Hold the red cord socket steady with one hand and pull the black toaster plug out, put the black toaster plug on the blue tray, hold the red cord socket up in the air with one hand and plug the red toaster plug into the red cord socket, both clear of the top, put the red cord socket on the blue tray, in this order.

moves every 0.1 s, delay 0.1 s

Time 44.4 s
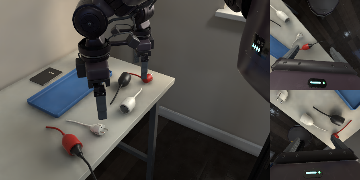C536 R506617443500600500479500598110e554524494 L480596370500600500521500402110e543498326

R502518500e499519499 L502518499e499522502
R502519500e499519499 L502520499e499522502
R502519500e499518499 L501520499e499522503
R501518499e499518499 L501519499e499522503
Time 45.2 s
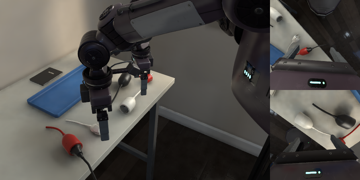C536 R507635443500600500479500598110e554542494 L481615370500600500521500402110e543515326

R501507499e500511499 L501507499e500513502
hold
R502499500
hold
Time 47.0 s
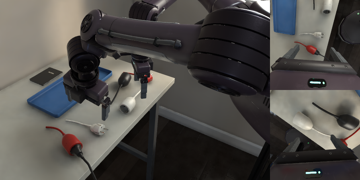C536 R507636443500600500479500598110e554545494 L464614387488594531594521473110e532537317

L478503492514455487500e491530492
L481506487512459487500
L484508485511464488500
L488508485509470489500
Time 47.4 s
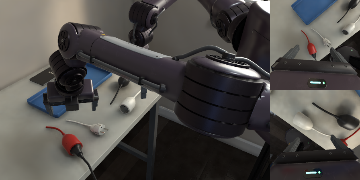C536 R507636443500600500479500598110e554546494 L455616384482590540592501540110e530548312

L492508487506478491500
L496506491504486494500
L500502496502493497500
hold
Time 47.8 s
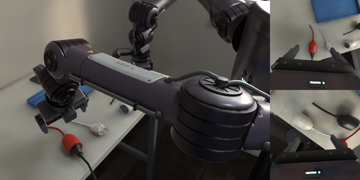C536 R507636443500600500478500598110e554546494 L451619379480589542575486564110e529552310

L502499499
hold
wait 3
L503498498
hold
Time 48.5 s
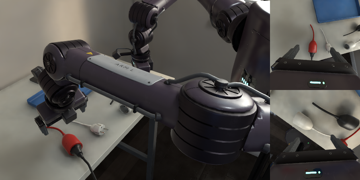C536 R507636443500600500479500598110e554546494 L451619379480589542575486565110e529552309

hold
hold
L503505499
L503511499500500500460
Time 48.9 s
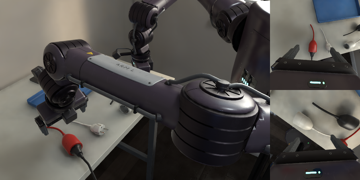C536 R507636443500600500479500598110e554546494 L451619379480589542575486565110e529552309

L502519499500500500460
L502526499500500500460
L502527499
L502525499500500501460
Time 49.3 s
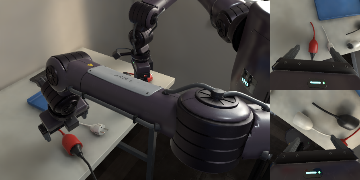C536 R507636443500600500479500598110e554546494 L451630378481589542575486565086e529558309

L502519500500500501473
L502512500
L502504500
L502501499
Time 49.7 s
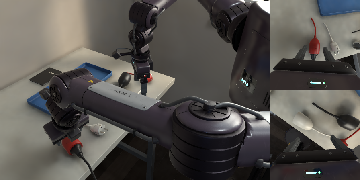C536 R507636443500600500479500598110e554546494 L452636379480589542575487565059e528561309

hold
hold
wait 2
L500505501
L499513503
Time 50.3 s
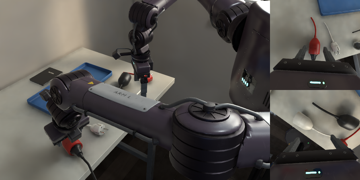C536 R507636443500600500479500598110e554546494 L451637379480589542575487565059e528562310

L499522505
L499526506
L500521505
L501514503
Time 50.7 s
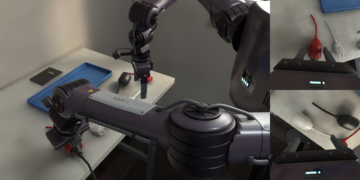C536 R507636443500600500479500598110e554546494 L450647381480589542575486565059e528567316

L502506501
hold
hold
L502499499501500500460
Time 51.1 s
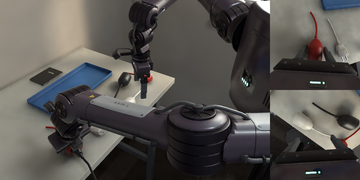C536 R507636443500600500479500598110e554546494 L450649382480589542575487565059e528568317

L502499499501500500460
L502499499500500500460
hold
L501499499500500500490
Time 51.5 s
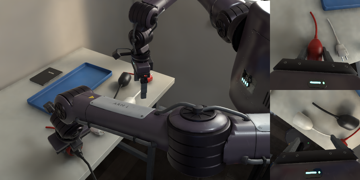C536 R507636443500600500479500598110e554546494 L450649382480589542575486565049e528568316

L501499499500500500490
L502499499500500501490
hold
L502499499500500500500
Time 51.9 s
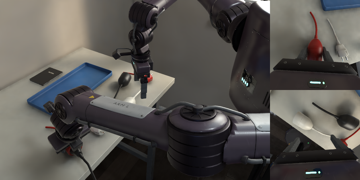C536 R507636443500600500479500598110e554546494 L450649382480588542575487565049e528568316

hold
hold
hold
hold
L502492499
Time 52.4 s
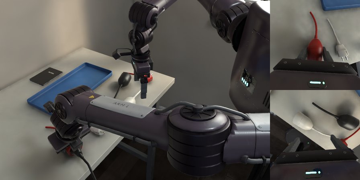C536 R507636443500600500479500598110e554546494 L450649382480589542575486565049e528568317

L502484499
R501499499 L502480499501499500500
R499498498499500501500e497491496 L502481500502498500500
R495496495497500501500e497487495 L501486502504496499500
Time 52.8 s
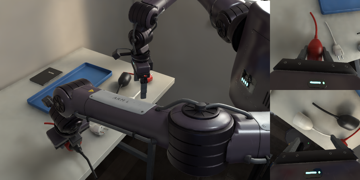C536 R506636442500600499479501598110e554544494 L450641383479588543574485566049e528565314

R492494493496501501460e497490496 L502490505507494499500
R488493491495501501460e496494497 L502494509511491499500
R485491489493501501460e496497498 L500494510513489499500
R483489489492501501500 L500493512514488498500e503520487
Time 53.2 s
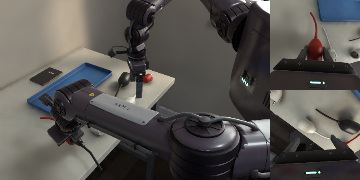C536 R500633439499600491480508598099e553541493 L450639386475581552565474572049e529569307

R482489489492502502460 L501493513514488497500
R481488490491502502460 L502494514515488497500
R481487490491501501473 L501493514515488497500
R481487490491501501500 L500492514515489497500
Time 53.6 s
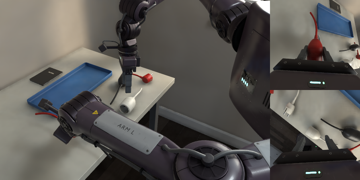C536 R491628433497597477482522596061e552541492 L449636393466568565548453574049e531578301

R480486491491501501500 L500491515515489497500
R479485492491501500500 L501491516515489496500
R479485492491501500500 L501490518516490496500
R479484492490501501500 L501489518516490496500
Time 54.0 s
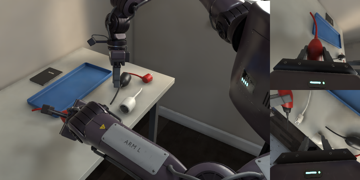C536 R481622430496593463483536592044e549539490 L449633401459554573533434568049e534586300

R478484492490502501500 L501488518515490495500
R477483493490502500500 L501486519515490495500
R477484493490501500500 L502485520516491495500
R477485492489501500500 L501485520516491495500
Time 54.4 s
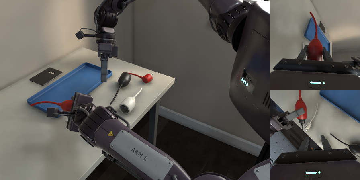C536 R471616427495587451485548587044e546537488 L449628409452542577519419556049e537594302

R478487492490501499500 L501485520514492495500
R481491492492501499500 L502485517512494496500
R485496491493500500500 L502487513510495497500
R491501490495500500500 L502491508506497498500
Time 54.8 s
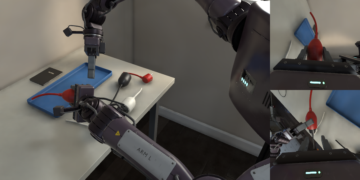C536 R462612424497580440487559580044e540537485 L448623416447531579508409541049e539600307

R496505491 L502494504503498499500
L501497501
R502500498
R502499499
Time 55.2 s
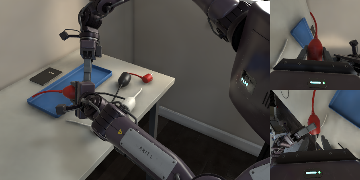C536 R461614421497579439487560579044e539538484 L448621418445529579507408539049e539601308

hold
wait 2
R502498499
R503498499
hold
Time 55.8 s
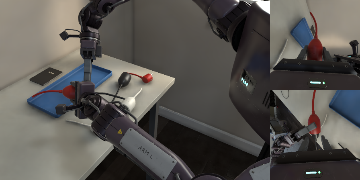C536 R461614421496579439487560579044e539538484 L448621418446529579507408539049e539600308

hold
hold
R502504495500501500500
R502510491501501500500
R502515488501501501500
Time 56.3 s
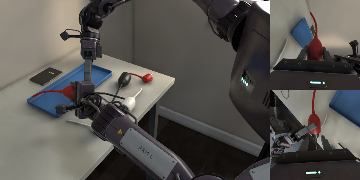C536 R461616420496579439488560579044e538539484 L448621418446529579507408539049e539600308

R501516486
R501514488
R500509491
R498504495
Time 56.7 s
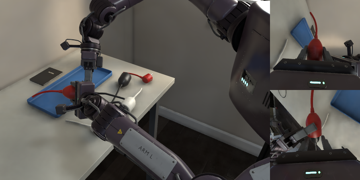C536 R461622415495579439488560579044e536540483 L448621418446529579507408539049e539600308

R496500498
R498498499
hold
hold
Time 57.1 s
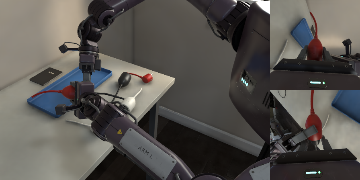C536 R460623414496579439488560579044e534540482 L448621418445529578507408539049e539600308

R500498500501501500460
R500499500501501500460
R500499499500500500460
hold
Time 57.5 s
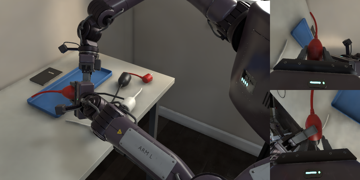C536 R460623414496580440488559579036e534540481 L448621418445529578507408539049e539600308

R500498499500501501463
hold
hold
R500498500500500500500
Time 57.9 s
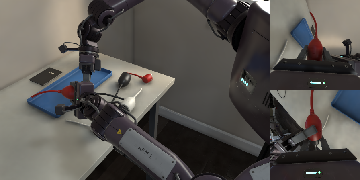C536 R460623414495580440488559580036e534540481 L448621418445529579507408539049e539600308

hold
hold
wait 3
R503498500 L502498500
R506499500 L500498500
